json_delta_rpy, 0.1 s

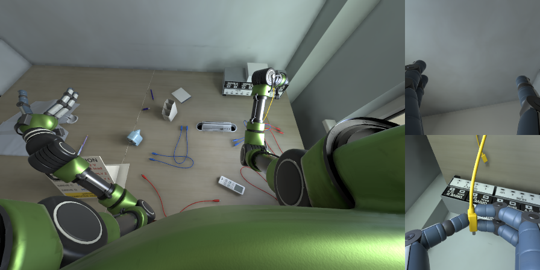R 603 -537 1039, 42 -43 -80, 23 90 -36, 5, tips 0 -11 128, 12 11 130, -12 11 130. L 541 432 1253, 99 -10 13, 9 99 11, 126, tips 0 75 146, 12 -74 147, -12 -74 147. Base. Head -12 62. Camera 96 -14 1596, 46 -10 -88, -21 -98 0

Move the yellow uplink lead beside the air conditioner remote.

{"right": {"position": {"x": -5.3, "y": 1.1, "z": 15.1}, "rotation": {"roll": -1.0, "pitch": -0.9, "yaw": -0.8}, "grip": 0.00}}
